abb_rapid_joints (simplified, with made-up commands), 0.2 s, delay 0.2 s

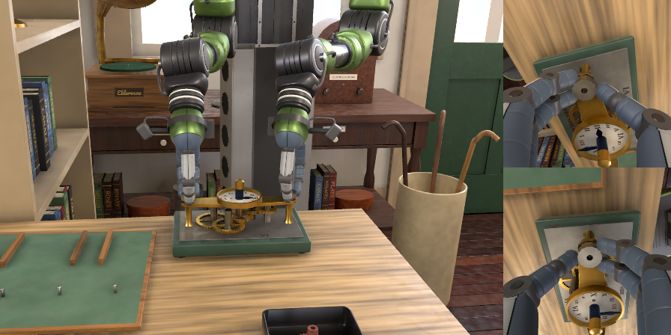R joints 25 -16 110 10 -55 165, 401 -355 94, 0 1 -100, -97 23 0, 17, tips 0 -17 145, 12 18 147, -12 17 147. L joints -50 14 77 -13 -53 -160, 444 -178 94, 0 1 -100, 83 -55 0, 18, tips 0 17 145, 12 -18 147, -12 -17 147. Torso joints 816. Base. Camera 1266 -558 441, -89 33 -32, 34 94 2
T_ROB_R: MoveAbsJ [25.1,-15.9,110.0,9.6,-55.3,165.5], v10, fine, tool0;
T_ROB_R: g_MoveTo 17.4;
T_ROB_R: Set_thumb [0.0,-16.8,145.5];
T_ROB_R: Set_index [11.5,18.3,146.6];
T_ROB_R: Set_middle [-11.5,17.1,146.6];
T_ROB_L: MoveAbsJ [-49.9,13.9,77.5,-13.1,-53.4,-159.7], v10, fine, tool0;
T_ROB_L: g_MoveTo 17.8;
T_ROB_L: Set_thumb [0.0,17.3,145.1];
T_ROB_L: Set_index [11.5,-18.2,147.3];
T_ROB_L: Set_middle [-11.5,-16.9,146.7];
Set_torso [816.5];
Set_base [0.0,0.0,0.0];

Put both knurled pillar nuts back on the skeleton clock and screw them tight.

T_ROB_R: MoveAbsJ [24.2,-16.2,110.2,6.3,-54.1,170.3], v80, fine, tool0;
T_ROB_R: g_MoveTo 25.9;
T_ROB_R: Set_thumb [0.0,-20.4,145.7];
T_ROB_R: Set_index [11.5,23.3,146.7];
T_ROB_R: Set_middle [-11.5,21.8,146.7];
T_ROB_L: MoveAbsJ [-49.1,13.6,77.9,-9.8,-52.2,-164.5], v80, fine, tool0;
T_ROB_L: g_MoveTo 26.4;
T_ROB_L: Set_thumb [0.0,21.8,145.4];
T_ROB_L: Set_index [11.5,-22.5,147.3];
T_ROB_L: Set_middle [-11.5,-21.2,146.9];
Set_base [-0.1,0.2,0.0];
